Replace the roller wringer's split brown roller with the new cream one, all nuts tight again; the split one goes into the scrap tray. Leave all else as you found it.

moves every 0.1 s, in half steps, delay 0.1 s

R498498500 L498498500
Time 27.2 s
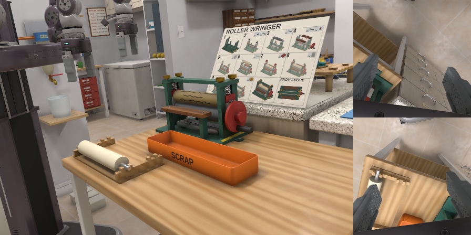C515 R419527498500600500530500595094e392405500 L450514569501600500531500595094e412400580

B500498501
B500494503
B500489506
B500483508
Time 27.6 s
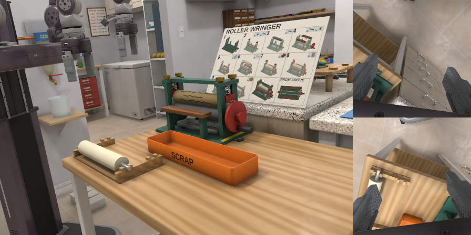C515 R419527497500600500529501596094e391405498 L450514568500600500530500595094e411400578

B499477511
B499471514
B500465517
B500460520
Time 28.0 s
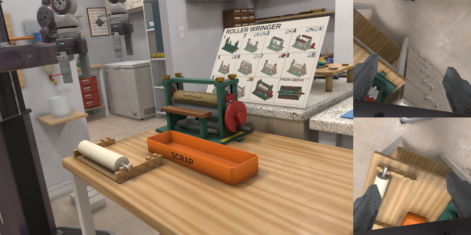C515 R417527487500600500525500597094e390405488 L444513559501600500525500597094e406399570

B500455523
B500451525
B500447526
B500442528
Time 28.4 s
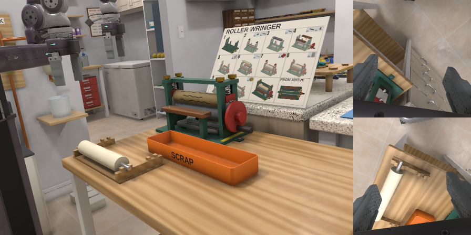C515 R415527474500600500518500598094e388405472 L438514548500600500519500598094e398400554

B500438531
B500436532
B500433533
B500430534
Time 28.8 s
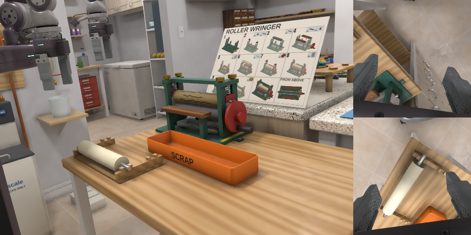C515 R414527454500600500509500600094e387405450 L430513530501600500510500600094e390400533

B500427536
B500426537
B501425537
B501425538
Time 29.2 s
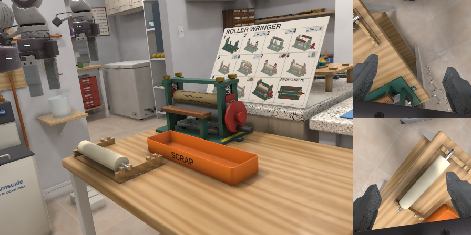C515 R415527432500600500498500600094e389405424 L423513508501600500499500600094e383400507

B501425538
B500425537
B500425537
B500426536
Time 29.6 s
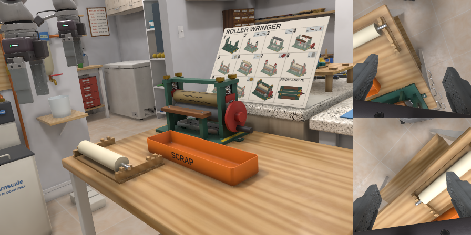C515 R419527409500600500487500599094e394405399 L418514486501600500488500599094e379400480

B501428535
B501431534
B500433534
B500436532
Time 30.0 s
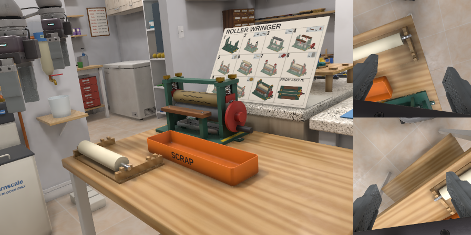C515 R425527388500600500477500597094e401405376 L416513465500600500477500597094e377400455

B500440530
B500444528
B500447526
B500451524
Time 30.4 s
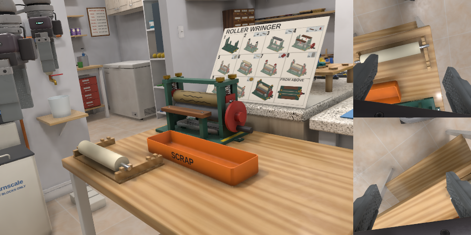C515 R432527372500600500469500595094e409405357 L416513447501600500469500595094e378400434

B500457522
B499462519
B499467516
B500472514
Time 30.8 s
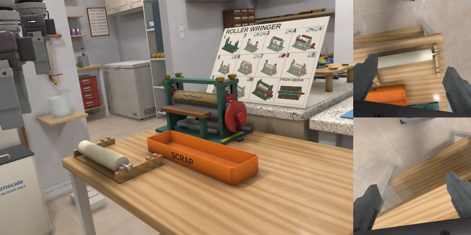C515 R437527361500600500463500593094e415405345 L417513435500600500464500593094e380400420

B500478511
B500484508
B500490505
hold
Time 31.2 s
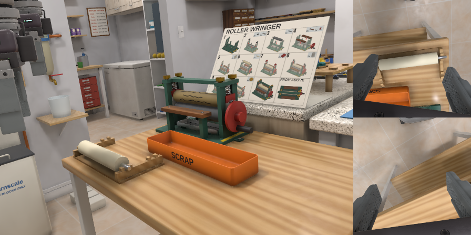C515 R440527356500600500461500592094e418405340 L418513430500600500461500592094e381400414

B504498503
B511497508
B521494515
B530492522
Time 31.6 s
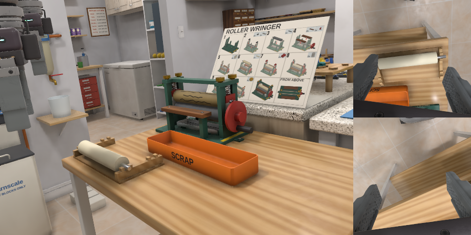C515 R443527359500600500459500591094e423405342 L419513432501600500459500591094e384400415

B539490528
B546489533
B553487537
B558486541
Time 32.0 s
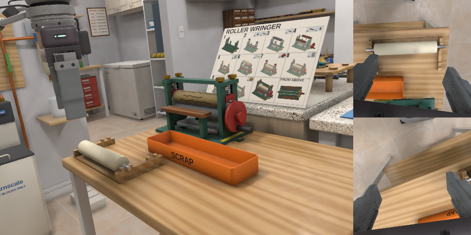C515 R462527371500600500450500587094e442405352 L431513442501600500451500587094e397400421

B562485545
B565485547
B567485548
B566485547
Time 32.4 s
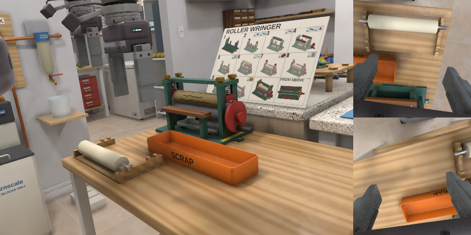C515 R486527391500600500439500579094e469405370 L446513457500600500439500579094e414400432

B565484546
B562485545
B558486542
B553487538
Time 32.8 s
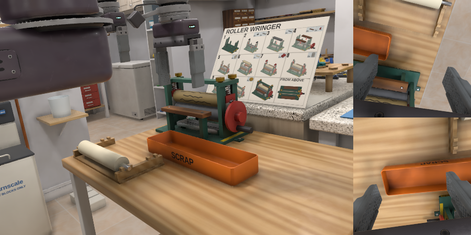C515 R506527414500600500429500570094e492405390 L458514474500600500429500571094e430399445

B547488533
B539490528
B531492522
B522495516
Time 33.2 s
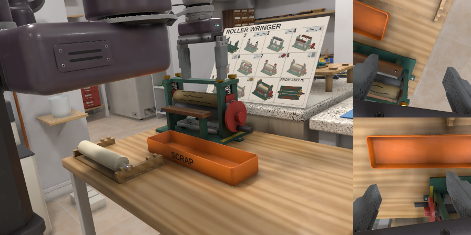C515 R518527430500600499423500564094e506405405 L465514486500600500423500564094e439399454

B512497509
hold
hold
hold
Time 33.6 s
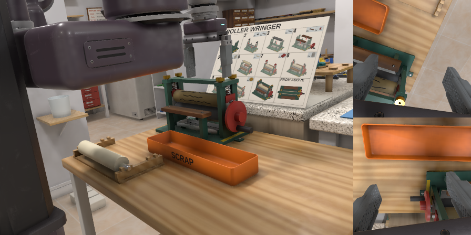C515 R519527433500600500422500563094e508405408 L465513488500600501422500563094e440399456

hold
hold
hold
hold
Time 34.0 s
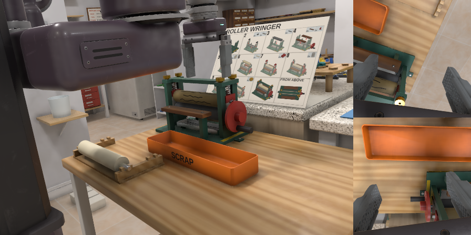C515 R519527433500600499422500563094e508405408 L465514488500600500422500563094e440400456

hold
R500478500500516500460 L500472500500528500460
R505458508500536500460 L507444507500558500460
R512444525500556500460 L522426520500584500460
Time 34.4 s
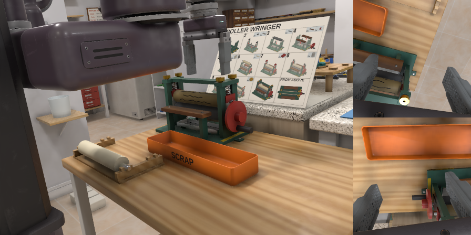C515 R520521435500600500434500575054e507403405 L466506489500600501443500582054e438397454

R520438544500572500477 L535424535500600500474
R528442562500580500500 L551444553500608500500
R535452573500582500500 L563470568498610500500
R540466581500582500500 L569496574498610500500
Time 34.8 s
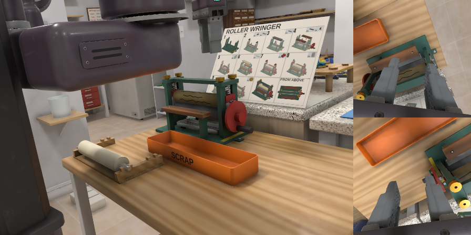C515 R525511446500600500480500598038e507401405 L476496499500600500508500600038e441398456

R540480585500582500500 L571516573500608500500
R540494585500582500500 L567534568502608498500
R538506583502584500500 L560548563502608498500
R536526577502584500500 L554562555502608498500
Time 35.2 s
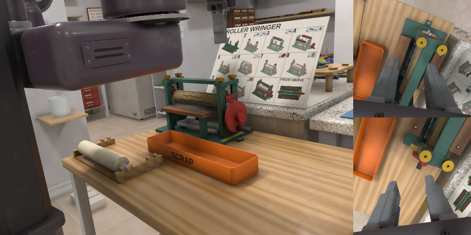C515 R536510467500600499547501588038e512408415 L491504516499600499583501556038e452410469

R533544571502582498500 L547574550502610498500
R527562556502580498500 L540584540502610496500
R520572540502576498500 L531588531500606496500
R510568521502566500500 L518582516502592498500
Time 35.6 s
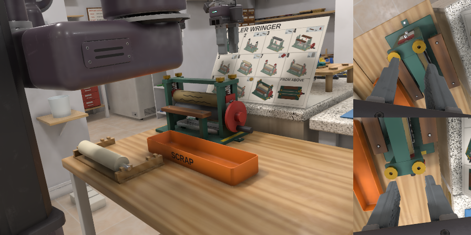C515 R541521477500600498585501553038e517422427 L499519524499600499599500489038e461426479

R503554508504548500500 L507566507502572498500
R500530498504526498500 L502538498502542498500
hold
hold
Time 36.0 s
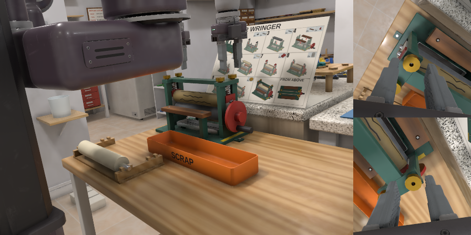C515 R541529478500600500595500532038e518427430 L500529525500600499590500456038e463432481

R500498498500500500500
L500500500
hold
hold
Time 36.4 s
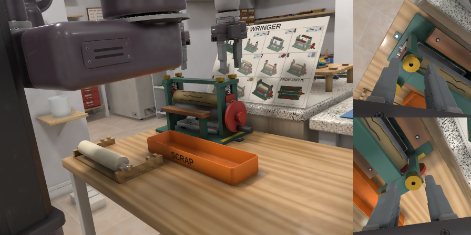C515 R541529479500600500595500532038e518427430 L500529525500600500590500456038e463432482

hold
R497498494 L497496494
R497496494 L497494494
hold
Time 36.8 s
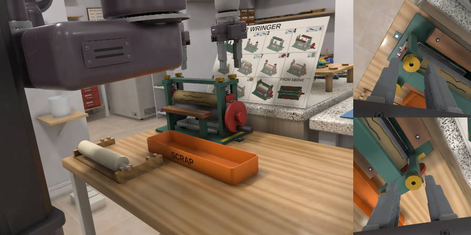C515 R541529478500600500595500532038e518426429 L500528525500600500590500456038e463432481

hold
hold
R504514496 L498510500500502500500
R505528493 L498522500
R505534493 L498528500
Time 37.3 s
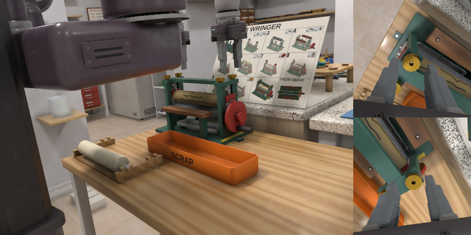C515 R542531478500600500595500532038e519428430 L500530525500600500590500455038e464433482

R502530496 L498526498
R500518498502500500500 L498514498
R498504498502500500462 L498504496500500500462
hold
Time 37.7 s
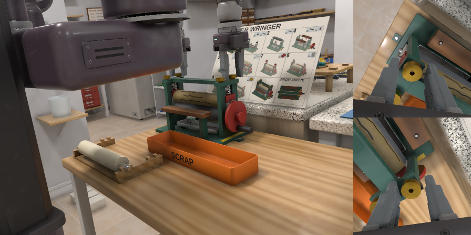C515 R542536477500600500595500532038e520431431 L500535525500600500590500455026e464436483

hold
hold
R502498498500494500500 L498498498500494500500
R502498498500466500500 L498498498500464500500
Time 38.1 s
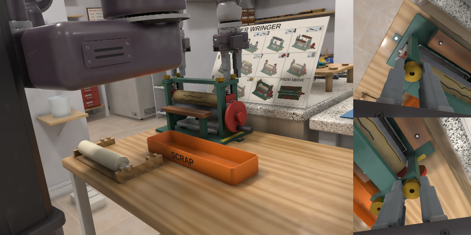C515 R542536477500600500594500534024e520431431 L500535525500600500590500457024e464436483

R502498498500434500500 L498498498502428500500
R500498498500410500500 L498498498502402502500
R500498498502396500500 L498498498500388502500
R500498498502392500500 L498498498500382502500
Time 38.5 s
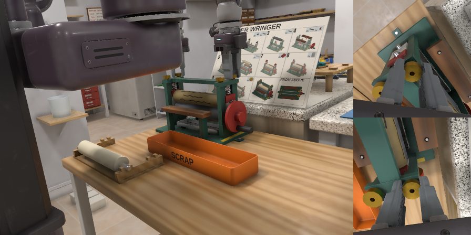C515 R542536477500600500566500575024e520431431 L500535525500600500599500510024e464436483

R500498498500392500500 L498498498500382502500
R500498498500392500500 L498498498500382502500
R500498498502392500500 L498498498500382502500
R500498498502392500500 L498498498500382502500
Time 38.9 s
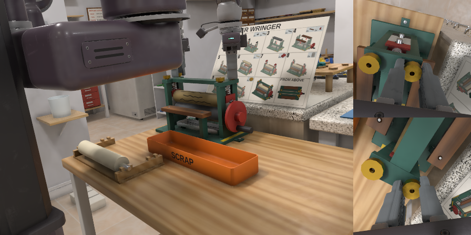C515 R542536477499600500482500598024e520431431 L500535525501600500546499589024e464436483

R500498496502394500500 L498498496498382502500
R500498496502394500500 L498498496498382502500
R500498496502392500500 L498498496498382502500
R500498496502392500500 L498498496498382502500
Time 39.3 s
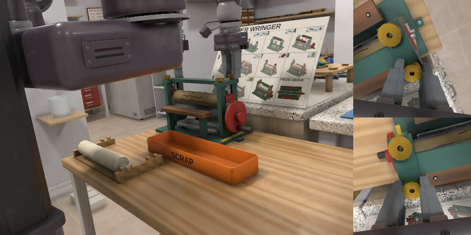C515 R542536477500600499417500556024e520431431 L500535525501600501462500592024e464435482

R502498496502394500500 L498498496498382502500
R502498496502392500500 L498498496498382502500
R502498496500392500500 L498498496500382502500
R502498496500392500500 L498498496500382502500
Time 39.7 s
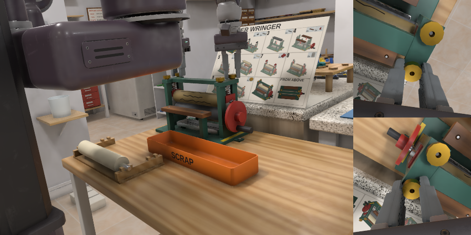C515 R542536478500600500401500489024e520431431 L500535525500600500408500540024e464436482

R502498496502392500500 L498498496500382502500
R502498496502392500500 L498498496500380502500
R502498496502394498500 L498498496500382502500
R502498498502392498500 L498498496500382502500
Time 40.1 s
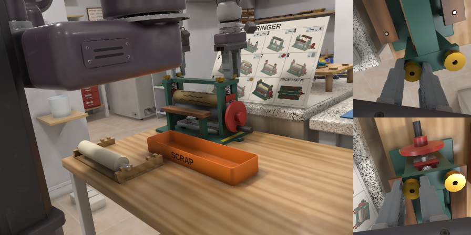C515 R542536477500600500438500422024e520431431 L500535525501600500411501455024e464436482

R502498498502392498500 L498498496500382502500
R502498498502392498500 L500498496498382502500
R502498498502394498500 L500498496498382502500
R502498498502392500500 L500498496500382502500
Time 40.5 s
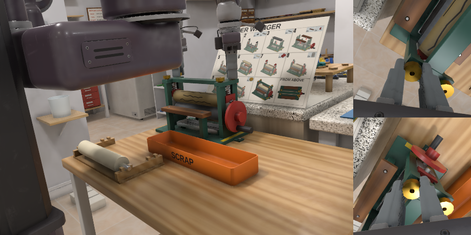C515 R542536477500600499522500402024e520431431 L500535525501600500487500401024e464436482

R502498498502394500500 L500498496500384502500
R502498498502408500500 L500498496500400502500
R502498498502430500512 L500498498500422502512
R502498498502460500500 L498498498500454502500
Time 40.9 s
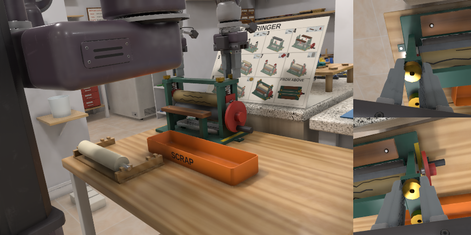C515 R542536477500600499578500437033e520431431 L500534525500600500557500418035e464436482

hold
L500496496
R498498498500506500500 L500496496500508500500
R498498498500540500500 L498498498500540500500
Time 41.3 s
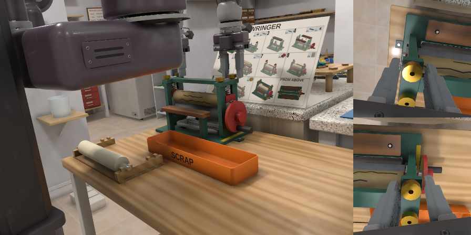C515 R542536477500600500581500441036e520431431 L500534525500600500562500421036e464436482

R498498498500578500500 L498498498500578500500
R500498498500604500500 L500498498500604498500
R500498498500614500500 L500498498498614498500
R500498496500618500500 L498498496498618500500
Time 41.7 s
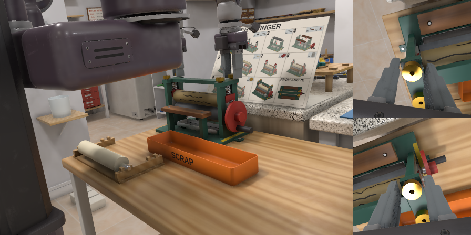C515 R542536477500600500535500406036e520431431 L500534525500600500508500400036e464436482

R498498496500618500500 L498498496500618500500
R498498498500618500500 L500498498500618498500
R500498498500618500500 L500498498500618498500
R500500498500618500500 L500498498500618500500
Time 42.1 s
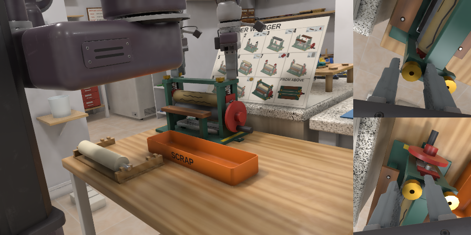C515 R542536477500600500442500419036e520431431 L500534525500600500422500438036e464436482

R500500496500618500500 L500498498500618500500
R498498496500618502500 L500498498500618500500
R498498498500618502500 L498498498500618500500
R500498498498620500500 L498498496498618500500
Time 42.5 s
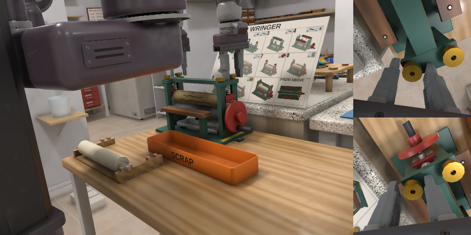C515 R542536477500600500402500482036e520431431 L500534525500600500400500510036e464436482

R500498498498620500500 L498498498498618500500
R500498498500618500500 L500498498500620498500
R500498498500618500500 L500498498500620498500
R498498498500618500500 L500498498500618500500
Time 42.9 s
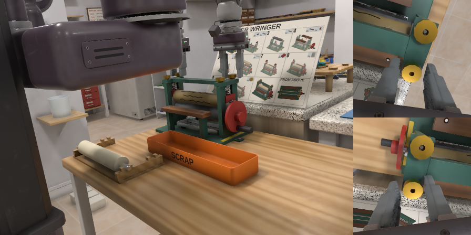C515 R542536477500600499423500564036e520432431 L500535525500600500444500583036e464436482

R498498498500618500500 L500498498500618500500
R500498498502618500500 L500498498500618498500
R500498498502620500500 L498498498500618498500
R498498498500620500500 L498498496500618500500
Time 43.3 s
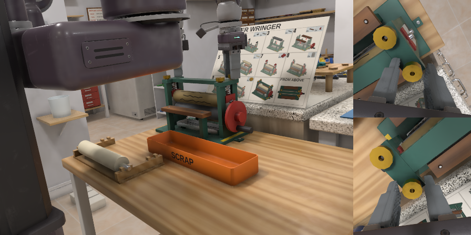C515 R542536477500600500500500600036e520431431 L500534525500600500527500596036e464436482

R498498498500618500500e500506502 L498498496500620500500e504496504
R500498498500618500500 L500498498500618500500
R500498498500616500500 L500498498500616498500
R500500496500604500500 L500498498500604498500
